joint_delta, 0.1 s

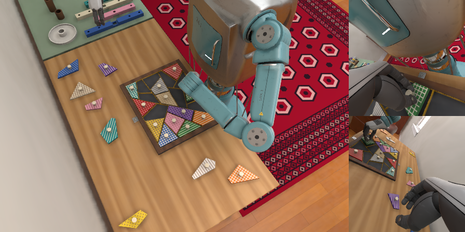R joints 66 78 -55 105 110 -67 -44, 448 -339 182, 0 0 -100, 42 91 0, 25, tips 15 27 124, 21 67 125, 4 66 125. L joints 51 48 -73 132 81 -69 -48, 246 98 43, 0 0 -100, 52 86 0, 7, tips 15 -35 125, 22 -57 126, 4 -56 125. Torso joints 287. Base. Camera 614 622 986, -22 -42 -88, -87 49 -1

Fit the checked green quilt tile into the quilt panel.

R500500500500500500500501t500500500i500500500m500500500 L493504499498492508502493t500495499i500504499m500502499 B500500500
